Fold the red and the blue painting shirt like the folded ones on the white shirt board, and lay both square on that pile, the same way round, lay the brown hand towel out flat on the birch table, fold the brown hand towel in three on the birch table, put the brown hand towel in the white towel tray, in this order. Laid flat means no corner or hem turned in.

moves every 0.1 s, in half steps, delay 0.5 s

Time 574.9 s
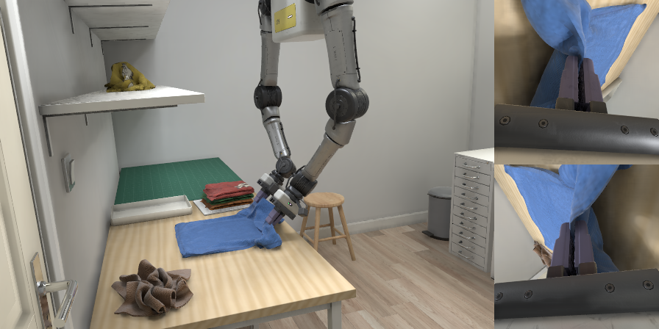C512 R501628643431570481567572519003e520525693 L511628581431570481432429481003e574526558

R516516518503500492500 L523516492501500492500
R525510529503500492500 L535510489503500494500
R527506529 L539506488503500494500
R524504522500500498500 L533502493
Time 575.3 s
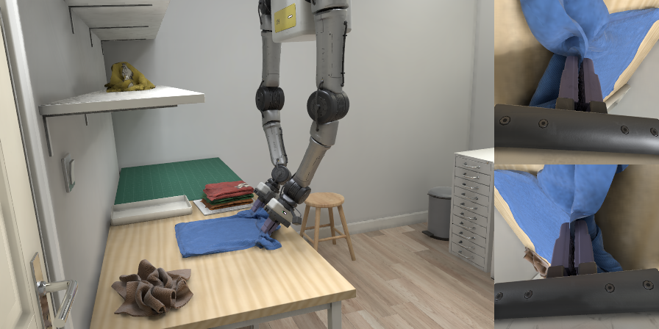C512 R498637640436574481572567519003e521527680 L507636583435574483429433480003e561527566

R519502516500500498500 L525502494500500498500
R513500511 L517500496500500498500
R505500509 L508500499
R502500502
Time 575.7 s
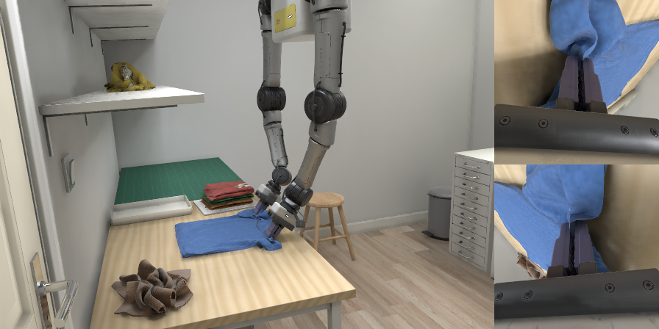C512 R502640644440578483575563520003e523527679 L512640581439578484425437479003e560527568

hold
hold
hold
R504494500502500500522 L506494501500500500521
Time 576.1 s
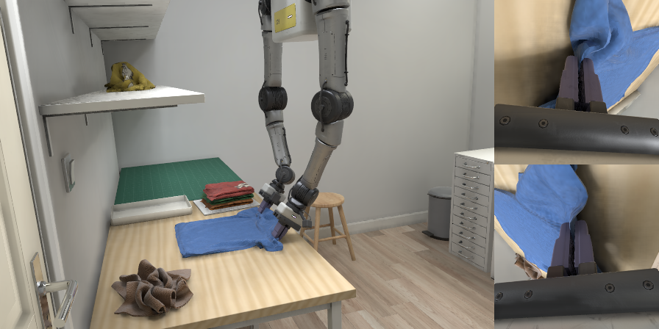C512 R505640647440578483576562521003e525527682 L517640580441579484424439479003e564527565

R510486503502502498528 L512488503500500500527
R529474509502500496500e487494551 L529476507500500498500
R541462512503500494531 L541462512503500494530
R535444509503500490500 L537444510503498488500e585484448
R520428504504500484520 L520428504503498486516
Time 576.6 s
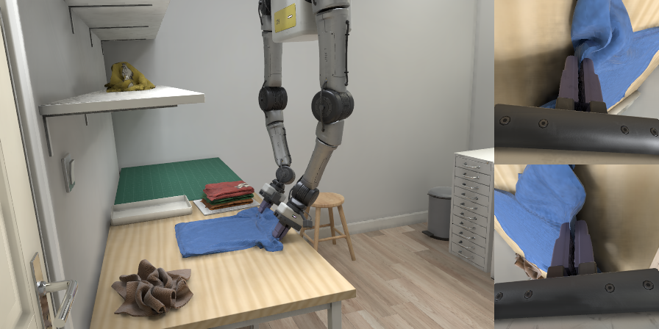C512 R505640647440578483576562521003e525527682 L517640580441579484424439479003e565527565

R500436502500508484500 L504436502507496487500
R494456499493520487503 L502458502509490489500
R490468495491526489500 L498472500509484493500
R485472492491526489500 L494478499509482495500
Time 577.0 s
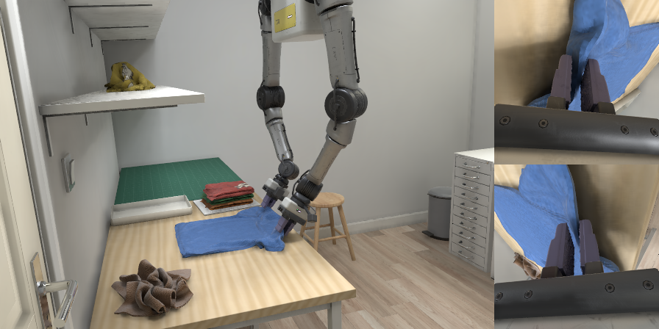C512 R511634649442580485577560521015e523526693 L523634581442580484423440478019e577526559

R479476490491526489500 L490480501511482495500
R475476488491528489500 L490480499511482493504
R471478485491528489503e482494504 L488482499509484493500
R467482485491528489500 L488486499509484493505
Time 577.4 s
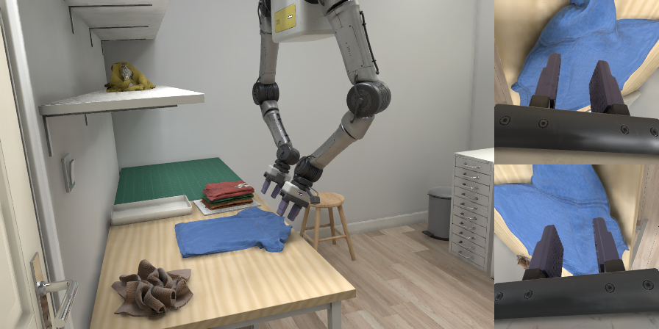C512 R513621649451586488585551515036e518522708 L526622582452586486418450472035e589522549

R463484484491526489500 L484486500509482493500
R466484483491526489500 L484488500509482493500
R462486480491528489500 L484490500511484493500
R460488478491528487503 L484490500511484493500
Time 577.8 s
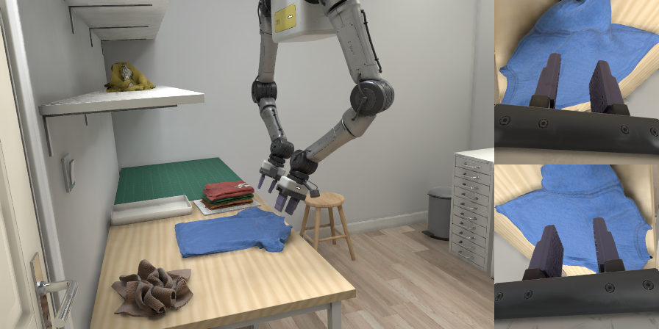C512 R509616647456590492590543494036e516520711 L524617582458590486421456457035e590522548

R460488478491526487500 L484490498509482493500
R462490480491526489500 L484490500509482493503
R462492478491526489500 L486492501509482493500
R462492476491526489500 L486492501511484493504
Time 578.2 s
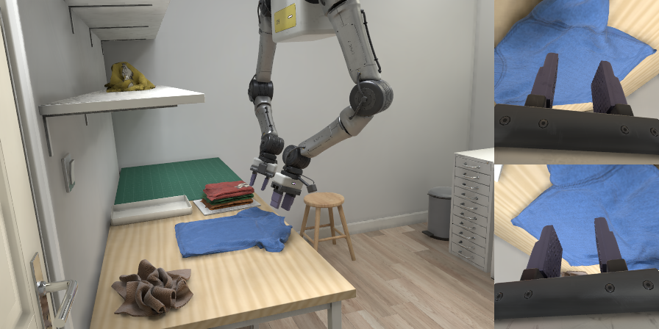C512 R502612644463593494590534472039e513519711 L521614582465593487425464445040e589522548

R464492478493528489500 L486492501509484493500
R468494481495528489500 L486492499507482495500
R468494481497528492500e484504478 L488494499507482495500
R468494479497530492500 L488494499505484494500
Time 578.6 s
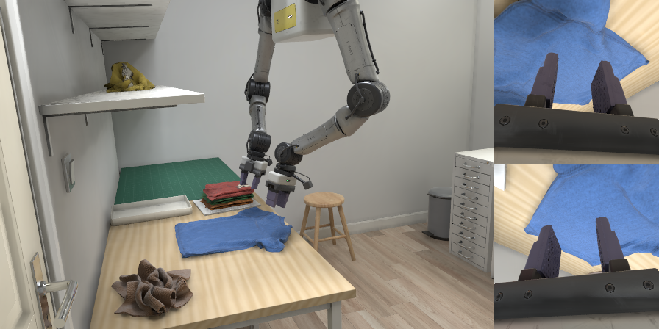C512 R493609639470595494584524452042e510519710 L517612582471595490431472433040e587522548

R466494477497530492500 L486492499505484494500
R468494479499530494500 L486492499505482492500
R466494475499530494500 L486492499503482492500
R466494475499528492500 L486492499503484494500
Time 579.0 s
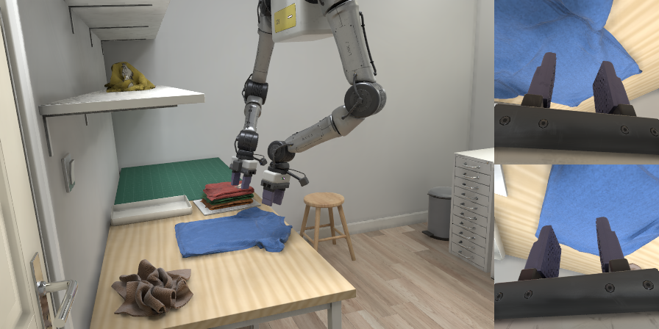C512 R485608635477597495574514434042e507520706 L514610582477597493440480423044e585523550

R466494475499528492500 L488494499505484494500
R466496475499530494500 L488496499505482494500
R466496473499530494500 L488494499505482494500
R466496473499530492500 L486494501503484492500
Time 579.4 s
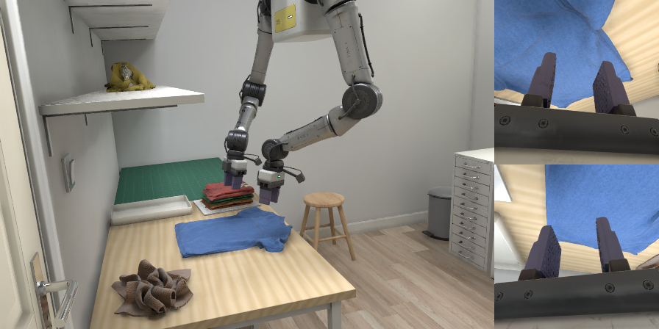C512 R478606630482598497557508418042e505521700 L512608582483598494450486415044e584524552

R465496470499530492500 L486496499503484492500
R465496470499530494500 L486496499505482494500
R465496468499528494500 L488496499505482494500
R465498468499528492500 L486496499505482494500
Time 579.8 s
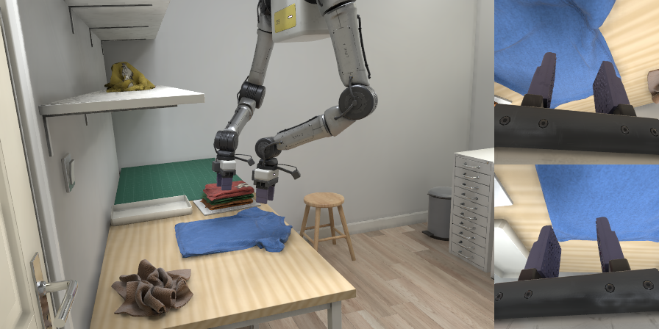C512 R470605624487599500538505408042e503522692 L509607581488599495461491408044e581525554

R465498470499528494500 L486498499503484494500
R470498473498526496500 L488498499503486494500
R478500478498520496500 L492498499502490496500
R483500484498514496500 L492500499502492496500
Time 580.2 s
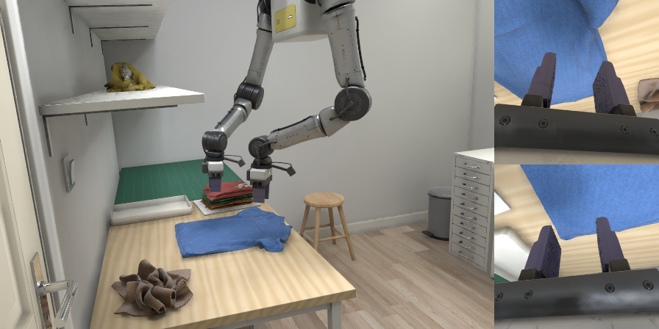C512 R462604618493600501516502401042e500522682 L506606581494600497473495404044e578526557

R491500491
R496500498500502500500
hold
hold
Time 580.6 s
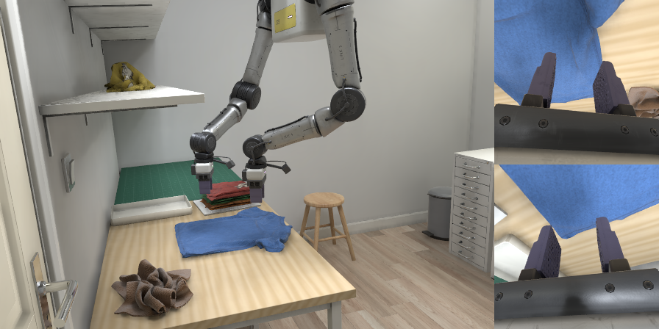C512 R455604611498600501495501400042e497521671 L503605581498600499485499401044e575526560

hold
B500500507
B500500521
B500499538
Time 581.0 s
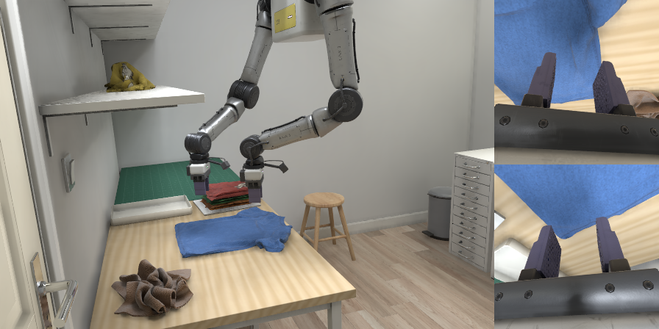C512 R453604609500600500488500401042e495520667 L502605581500600500489500401044e574527561

B499498552
B499497561
B500497565
B500497564
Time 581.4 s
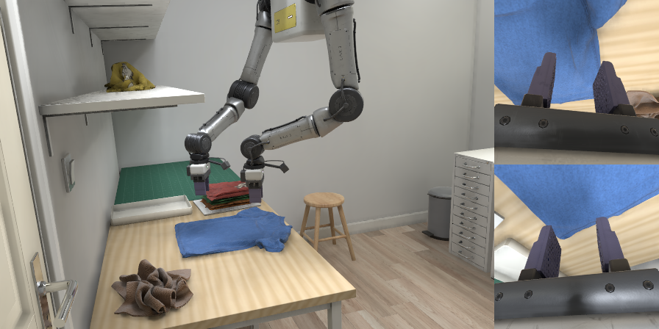C512 R453604608500600500490500401042e495520667 L503605580500600500490500400044e575527561

B500498558
B500499547
B499499532
B499499514
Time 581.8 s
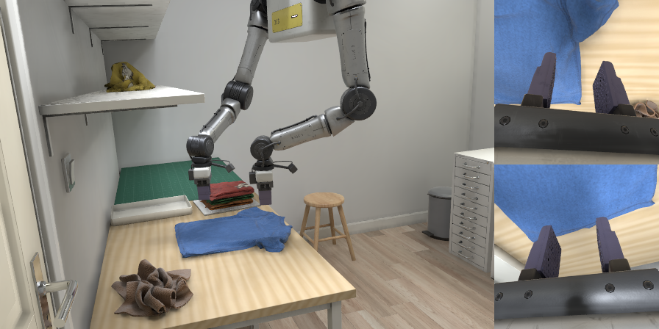C512 R457604592500600500506500400042e489520658 L511605573500600500506500400044e584527565

L500500502
hold
hold
hold
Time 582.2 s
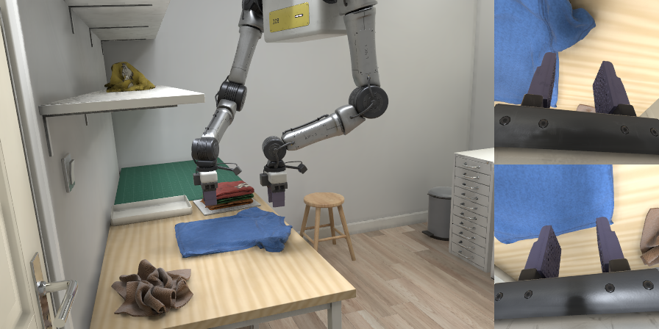C512 R463604577500600500522500402042e484520647 L519605567500600500523500403044e593527571

hold
hold
hold
hold
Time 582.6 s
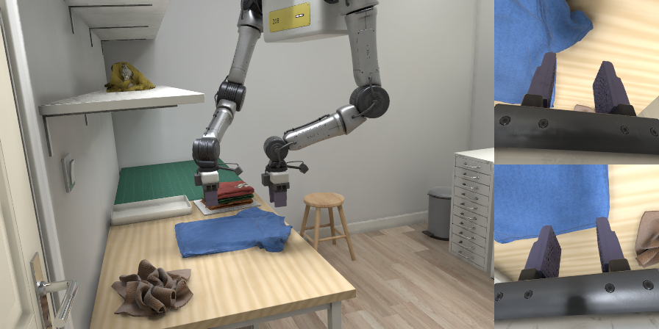C512 R464604576500600500523500403042e484520646 L520605567500600500524500403044e595527573

Re497510506 L500498500e504508500
R500498500e497518510 Le506516501
Re497522512 Le508518501
Re497522512 Le508518501
Re495524512 Le508522499
Re495528514 Le508526499
Re495532514 Le510528501
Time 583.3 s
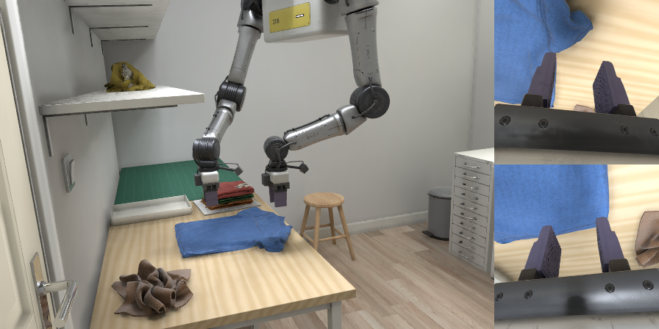C512 R464604576500600500523500403042e483521646 L520605567500600500524500403044e595527573

Re495534514 Le510532501
Re495536514 Le510534499
Re495538514 Le510536499
Re493538511 Le508538501
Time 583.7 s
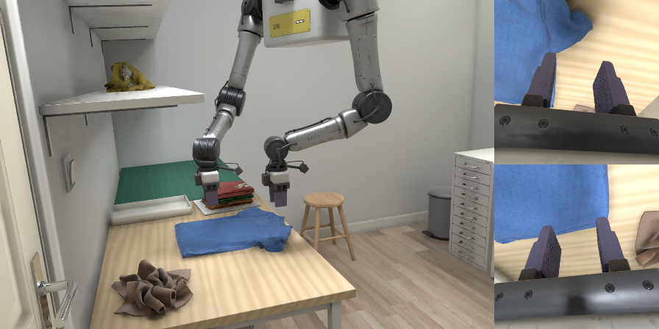C512 R464604576500600500523500403042e483526649 L520605567500600500524500403044e597532573

Re493540511 Le508538501
Re493540509 Le506540501
Re493540509 Le506540501
Re493540507 Le504540498
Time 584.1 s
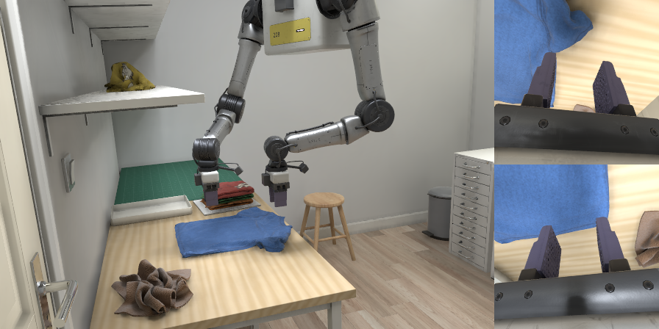C512 R464604576500600500523500403042e482533652 L520605567500600500524500403044e599538573

Re493538505 Le504540498
Re491538505 Le502540500
Re492538503 Le502540500
Re494538503 Le500540500
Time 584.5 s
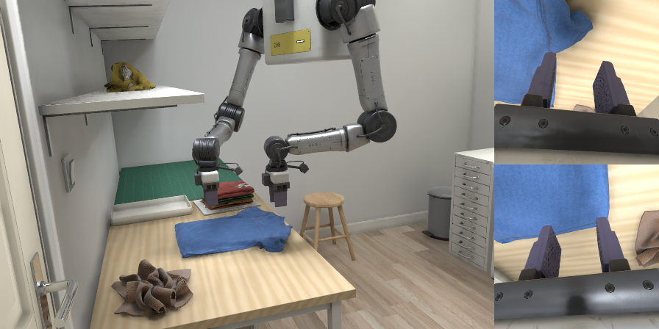C512 R464604576500600500523500403042e480542655 L520605567500600500524500403044e601547573

Re494538501 Le498540500
Re492538501 Le498540500
Re492536499 L500500500e496542500
Re492538499 Le496542500
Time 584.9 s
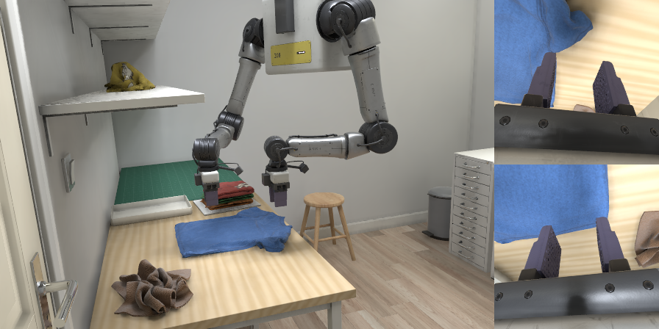C512 R464604576500600500523500403042e479550656 L520605567500600500524500403044e601556573

Re492538497 Le494542499
Re492538497 Le492542499
Re492536497 Le492542499
Re494532495 Le492536499
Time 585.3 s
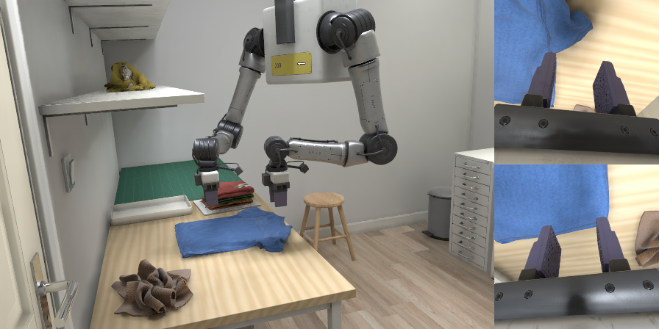C512 R464604576500600500523500403042e477559657 L520605567500600500524500403044e601565573

Re494526495 Le492530499
R500502500e494520495 L500502500e494524499
Re496518498 Le496520500
Re498514498 Le496516500
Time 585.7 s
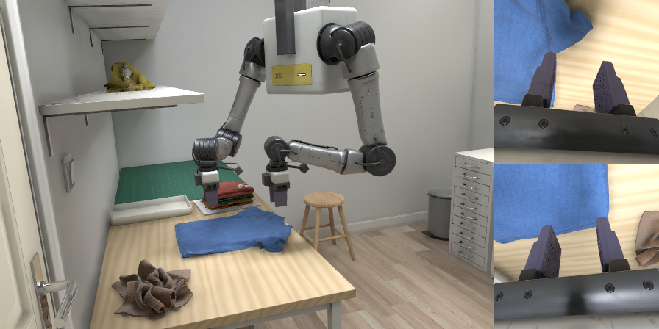C512 R464604576500600500523500403042e475567656 L520605567500600500524500403044e600574572

hold
Re498508498 L500502500e498508500
Le498508500
hold
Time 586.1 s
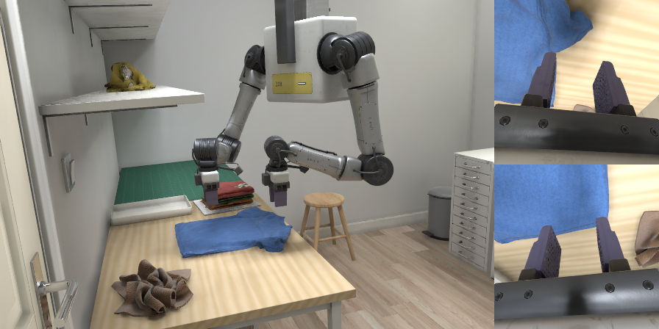C512 R464604576500600500523500403042e474573656 L520605567500600500524500403044e598581572

L500500500
hold
hold
R491508491 L500506496
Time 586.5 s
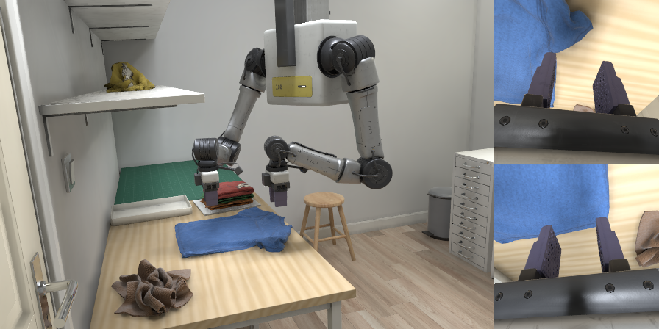C512 R464604576500600500523500403042e474575655 L520605567500600500524500403044e597584572

R480514480 L501512494
R469520469 L501520490
R461528462500498500500 L501526486500498500500
R460536462 L500534484
R458540462500498500500 L499540486500498500500
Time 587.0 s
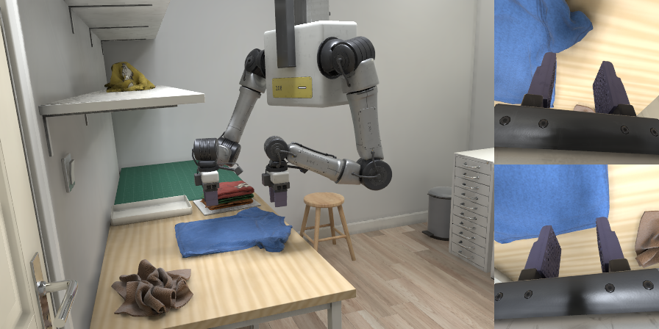C512 R464604576500600500523500403042e474576655 L520605567500600500524500403044e597584572

R463546464498498500500 L501544490
R469550469498498502500 L501546490500498500500
R476552474 L501550492
R480552480500498500500 L499552492500498500503
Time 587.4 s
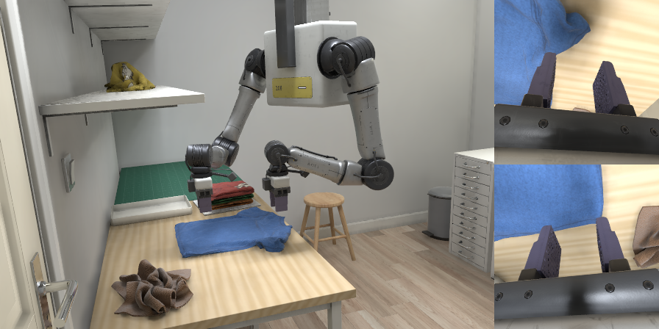C512 R458609570500600501524500403042e472574649 L520609565500600500524500403044e599584571

R487556485 L499554494
R491558489 L496556498
R497558494 L498558500
R498554496 L498556498
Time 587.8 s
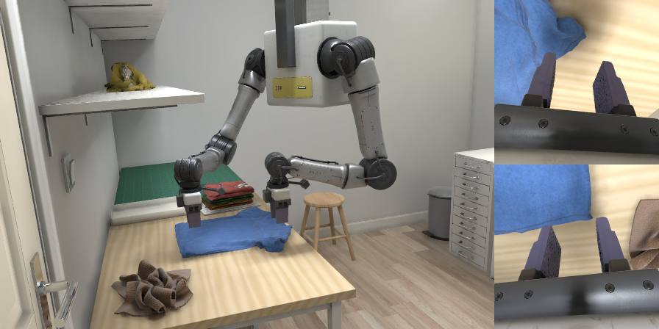C512 R449619562500600500525500403042e470571641 L520619562500600500526500403044e600584570

R498544498 L498544498
R498532498 L500530500
R500516500 L500516500
R500504500 L500506500
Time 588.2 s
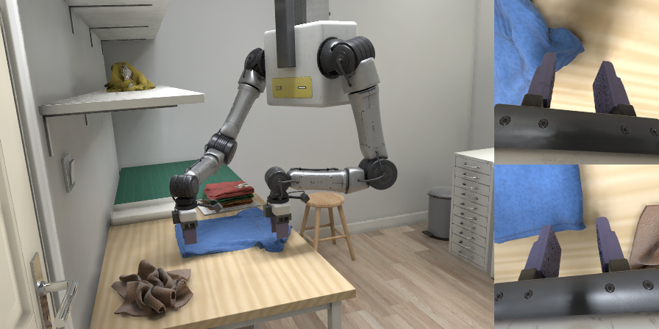C512 R446631559500600500526500403042e471569634 L520631561501600500526500404044e600584570

hold
hold
hold
R500502502
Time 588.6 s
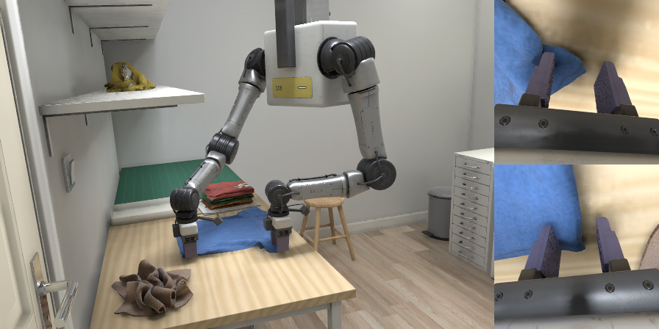C512 R446641558500600500526500403042e473568630 L519641561500600500526500404047e600584570

R500504502 L500502500
R500506500
R500508498 L500502500
R500506500 L500502500
R500506500 L500502500
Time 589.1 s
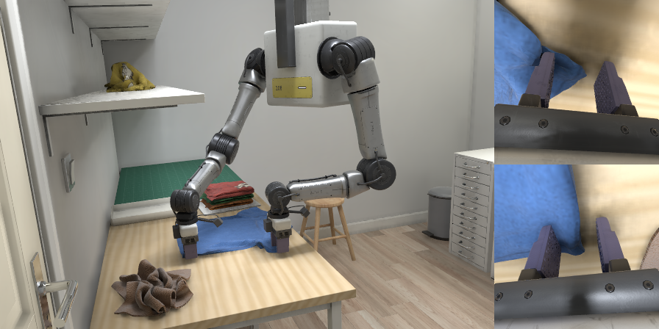C512 R446641558500600500526500403042e473568629 L519641561500600500526500404047e599584570

R500508502500498500494 L500502502500500500493
R500508502 L500502504
R499508506500500500489 L499502506500500500487
R499506508 L499500506
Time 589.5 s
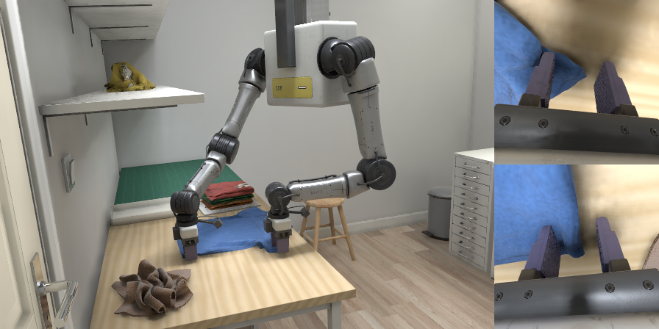C512 R446643558500600500526500403042e474567629 L519642561500600500526500404047e599584570

R501506506498500500495 L499500506500500500483
R501506508 L499500506
R501506508500500500494 L499500508500500500494
R501506508 L499502506
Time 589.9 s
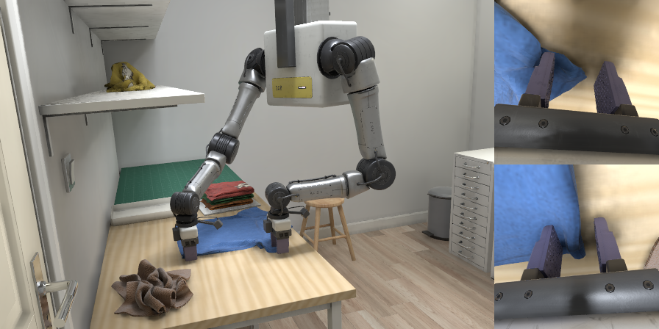C512 R445643558500600501527501404034e474567628 L519642561500600500526500404047e599584571

R501506508498500498494 L499502506500500500494
L499502506
R501506508500500500495 L499502508500500500494
R501506510 L499502506
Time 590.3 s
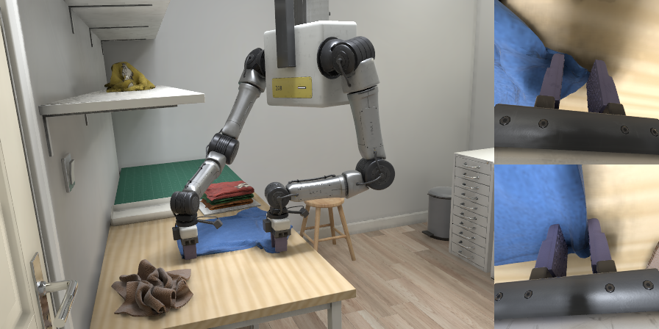C512 R445643559500600500527500404022e473568630 L519642562500600500526500404025e599584571

R501506508500500500497 L499502506500500500497
R499506508 L499502506
R499508508 L499502506500500500495
R499508510 L499502506
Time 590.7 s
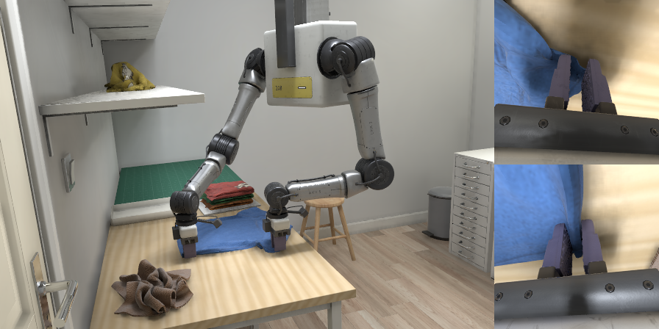C512 R445643560500600500527500404012e473568631 L518643564500600500526500404013e599584572

R499508512 L499504506
hold
hold
hold
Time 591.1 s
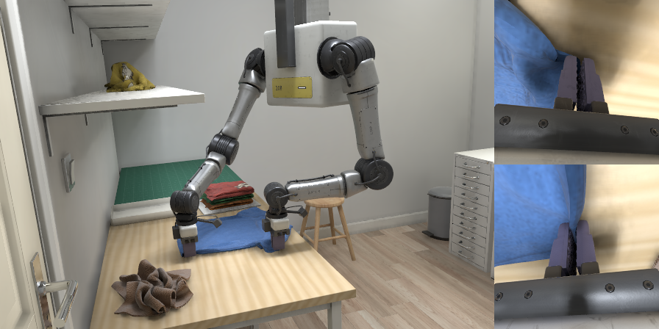C512 R444643561500600500527500404006e473569633 L518643565500600500527500404003e598584573

L502504504
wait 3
Le502500484
Le501498448
Le500494420
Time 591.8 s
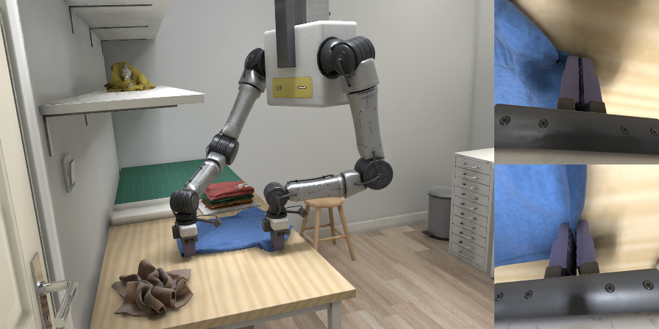C512 R444643562500600499527499404006e473569634 L518643565500600500527500404002e598584573

Le495492411
Le490488413
Le484486416
Le480482420
Le476480421
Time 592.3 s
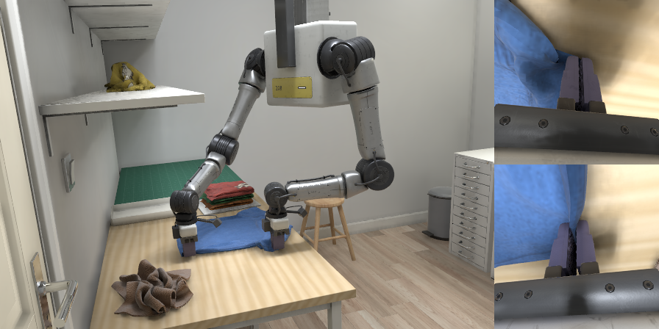C512 R444643562500600499527499404006e473569634 L518643566500600500527500404002e599584568

Le469476425
Le467474430
Le462472434
L502504502e460472438
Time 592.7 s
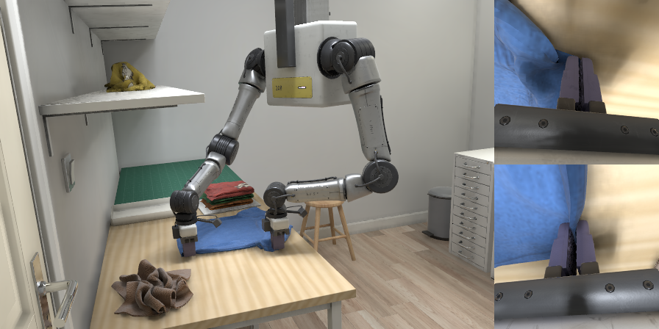C512 R444643562500600499527499404006e473569634 L518643565500600499527500404002e597582550

Le455470441
Le453468445
Le451466451
Le448466455
